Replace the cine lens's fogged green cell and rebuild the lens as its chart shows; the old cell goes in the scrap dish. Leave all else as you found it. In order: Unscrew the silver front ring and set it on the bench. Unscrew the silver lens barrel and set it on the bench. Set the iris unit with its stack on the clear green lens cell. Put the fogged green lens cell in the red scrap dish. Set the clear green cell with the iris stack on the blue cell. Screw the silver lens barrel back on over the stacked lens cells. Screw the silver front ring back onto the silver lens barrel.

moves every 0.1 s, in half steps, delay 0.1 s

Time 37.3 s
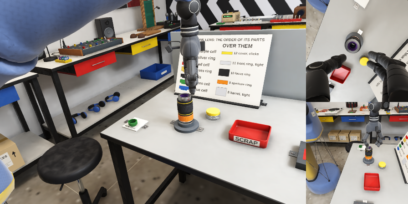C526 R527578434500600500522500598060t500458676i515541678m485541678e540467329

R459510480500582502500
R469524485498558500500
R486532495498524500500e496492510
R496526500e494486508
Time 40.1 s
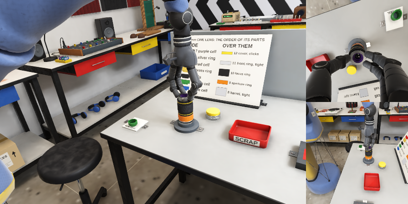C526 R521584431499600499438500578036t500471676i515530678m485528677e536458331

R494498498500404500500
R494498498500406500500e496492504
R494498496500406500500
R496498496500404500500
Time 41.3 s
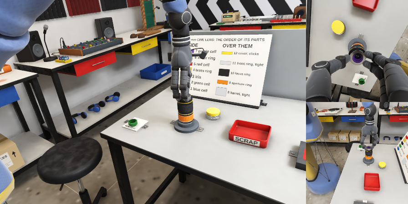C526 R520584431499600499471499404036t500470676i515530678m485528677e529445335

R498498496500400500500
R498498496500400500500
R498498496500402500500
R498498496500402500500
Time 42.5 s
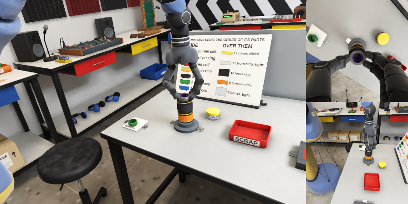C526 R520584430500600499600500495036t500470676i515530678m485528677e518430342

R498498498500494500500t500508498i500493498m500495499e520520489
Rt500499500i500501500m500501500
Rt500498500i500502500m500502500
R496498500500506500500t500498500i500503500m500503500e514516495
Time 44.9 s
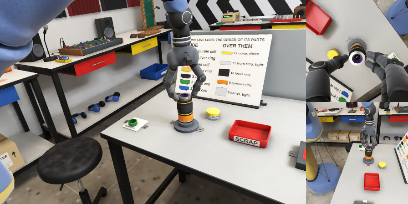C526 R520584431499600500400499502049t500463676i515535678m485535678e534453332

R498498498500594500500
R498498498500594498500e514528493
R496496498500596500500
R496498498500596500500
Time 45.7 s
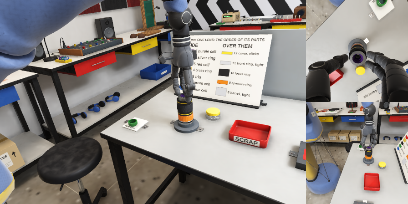C526 R520584430500600500490500600049t500463676i515535678m485535678e537460330

R498498498500596500500
R496496500500596500500e508520500
R496496500500576500500
R498498498500538500500
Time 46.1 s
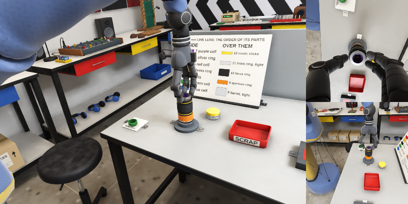C526 R520584430499600499558501581049t500463676i515535678m485535678e539464329

R498496498500510500500
hold
hold
R498496500500496500500t500507500i500493500m500493500
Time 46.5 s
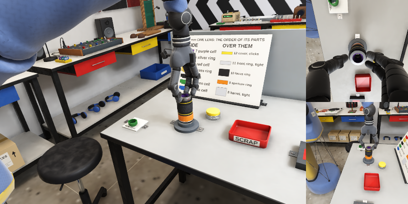C526 R520584430499600499566501575049t500463676i515535678m485535678e539464329

R498496500500492500500t500511500i500488500m500489500
R496498500500492500500t500501500i500499500m500499500
R496498498500494500500t500504498i500496498m500498499
R498498498500494500500t500512495i500490496m500492497
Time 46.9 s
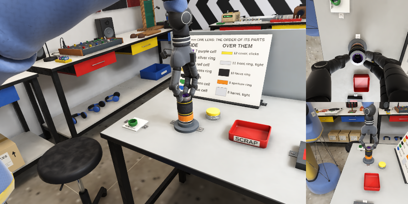C526 R520584430499600499562501578041t500468677i515532679m485531678e539464329

R498496498500488500500t500519493i500484495m500485495
R498496498500456500500t500518494m500486496e494486504
R498496498500422500500t500519495i500483496m500485496
R498496498500408500500
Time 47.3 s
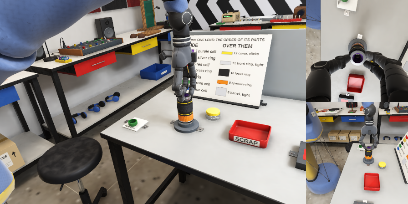C526 R520584430499600499542501591037t500470675i515531677m485530677e538462330

R498496498500406500500m500484496
R496496500500406500500t500518494
R496496500500406500500
R496496498500406500500e496492502
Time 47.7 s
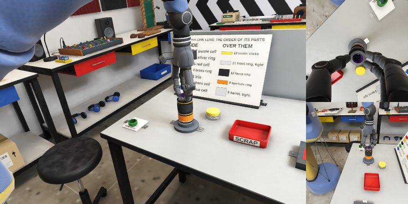C526 R520584430499600499472501596037t500471676i515531678m485530678e536458331

R496498498500404500500
R496498498500404500500
R496498498500406500500
R496498498500406500500
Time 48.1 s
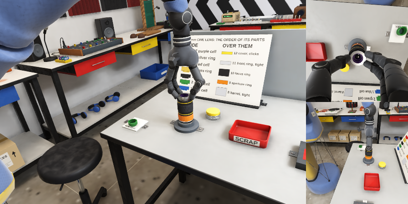C526 R521584431500600499415500553037t500471676i515530678m485530678e534454332

R496498498500406500500
R496498498500404500500e494490506
R496498498500404500500
R496498496500406500500
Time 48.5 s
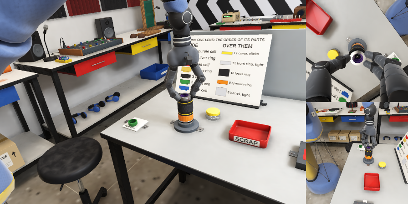C526 R521584431499600499401499484037t500471676i515530678m485529678e532450333

R496498496500406500500
R496498496500406500500
R496498496500406500500
R496498496500404500500
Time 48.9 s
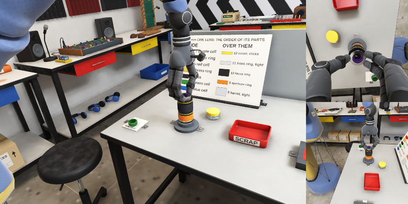C526 R520584431499600499436499423037t500470676i515530678m485529678e529445335

R496498496500404500500e490486510
R496498496500406500500
R496498496500406500500
R496498496500406500500
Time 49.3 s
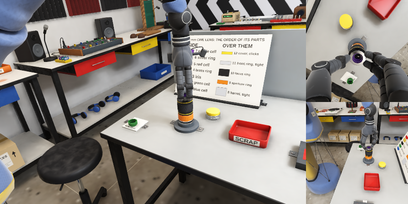C526 R520584431499600499503499400037t500470676i515530678m485529678e526440337

R498498496500404500500
R498498498502402500500
R498498496502400500500
R498498498500400500500
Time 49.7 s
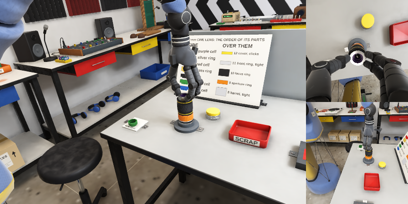C526 R520584431500600499570500428037t500470676i515530678m485529678e521434340

R498498498500400500500
R496498498500406500500
R498498498500438502500
hold
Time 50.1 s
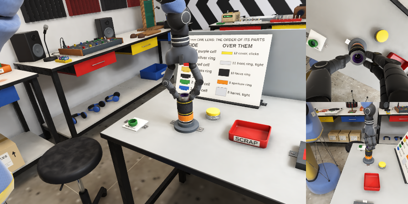C526 R520584431500600499600500491037t500470676i515530678m485529678e516428343

hold
hold
R496498500502496500500t500510497i500491498m500491498e516518493
R496496498502492500500t500501500i500499500m500499500e521524487
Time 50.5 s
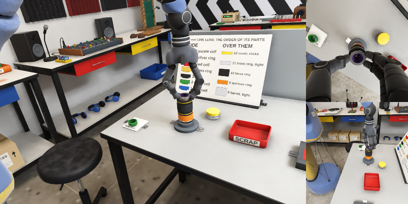C526 R520584431500600499600500495037t500470676i515530678m485529678e515428344

Rt500498500i500501500m500501500e516518493
R496498500500500500500t500497500i500502500m500503500
R496498500500506500500t500497500i500503500m500504500e514518497
R498496500500518500500t500497500i500503500m500504500e522528491
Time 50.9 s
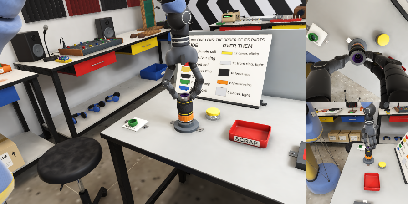C526 R520584431500600499600500498042t500467676i515533678m485532678e518430342

R500496498500548500500i500503500
R498496498500580500500m500502500
R496498500500594500500t500499500
R498498500498596500500t500498501
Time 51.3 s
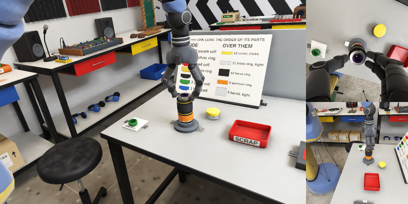C526 R520584431499600500589500455048t500465676i515536679m485535678e522435339

R498496500498596500500e524532493
R500496500500594498500t500499500i500499499
R500498500500594498500
R498498500500596500500
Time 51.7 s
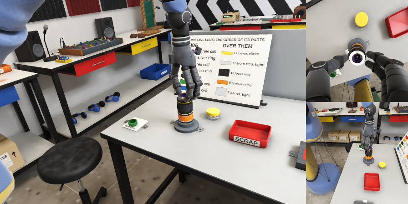C526 R520584431499600499537500407050t500463677i515535678m485535678e526440337

R498498498500596500500
R498496498500596500500
R498496498498594500500
R498498498498590500500e506512502
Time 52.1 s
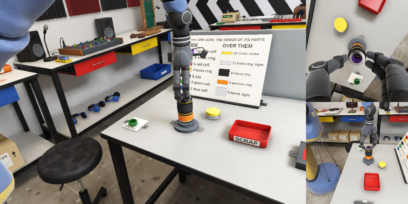C526 R520584431499600500466499406049t500463676i515535678m485535678e529445334

R498498500500588498500
R498496500500590498500
R500496498500594500500
R500498496500596500500
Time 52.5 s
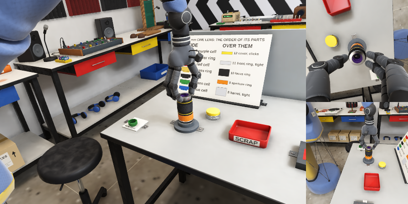C526 R520584431500600499414499450049t500463676i515535678m485535678e531448334

R498498496500596500500
R498498498498596500500e518528493
R498496498498596500500
R498496498500594500500
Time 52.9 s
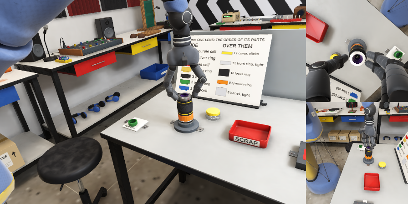C526 R520584431499600499402499520049t500463676i515535678m485535678e534453332

R496496498500594500500
R496498498500596500500
R496498498500596498500
R496496498498596500500e512524498
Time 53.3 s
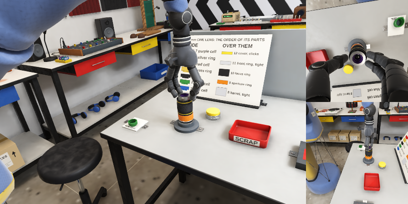C526 R520584430499600500441500580049t500463676i515535678m485535678e535456331

R496496498500596500500
R498498498500596500500
R496498500500594500500
R496496500500572500500
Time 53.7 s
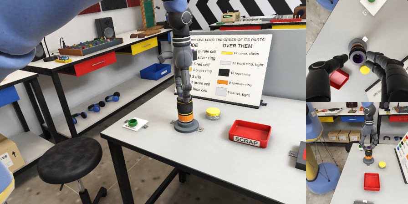C526 R520584430499600499509501600049t500463676i515535678m485535678e537460330

R498496498500534500500
R498496498500508500500
hold
R498496498500500500500
R498498498
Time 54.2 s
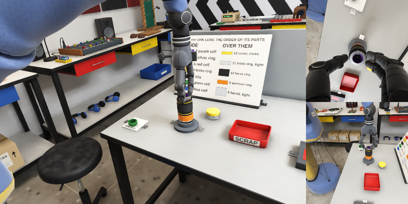C526 R520584430499600499533501594049t500463676i515535678m485535678e538461330

R498498500500498500500t500508500i500493500m500491499
R496498500500494500500t500512500i500489500m500488499
R496498498500492500500t500504500i500498500m500498500
R498498498500492500500t500504498i500497499m500497499
R498498498500494500500t500512495i500491497m500490497e504510500
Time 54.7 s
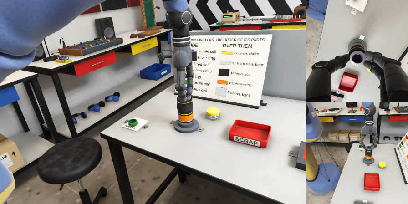C526 R520584430499600499530501595039t500469677i515531678m485530678e538461330

R498498498500494498500t500520493i500484495m500484495e504510500
R496498498500474500500e490480506
R498496500500438500500t500520493i500483495m500483495e482462511
R498496500500414500500
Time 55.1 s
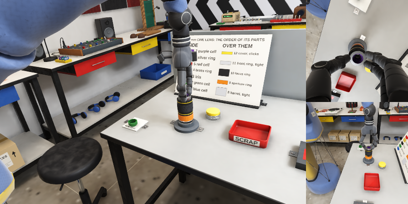C526 R520584430499600499520501598037t500470676i515530677m485530677e537459330

R498496500500406500500
R498496498500404500500i500484496
R498496498500404500500
R496496500500406500500
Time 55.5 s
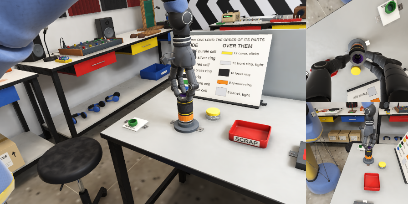C526 R520584430499600499453500588037t500470676i515530677m485530677e534453331

R496496500500406498500
R496496498500406498500
R496498498500406500500
R496498498500406500500
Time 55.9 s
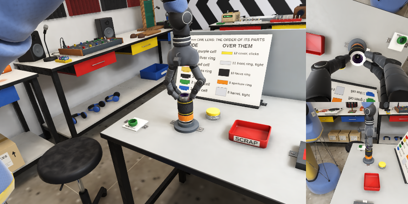C526 R521584431500600499407500536037t500470676i515530678m485529677e531448333

R496496498500408500500e500500506
R496496498500410498500
R496498498500410500500
R496498498500408500500
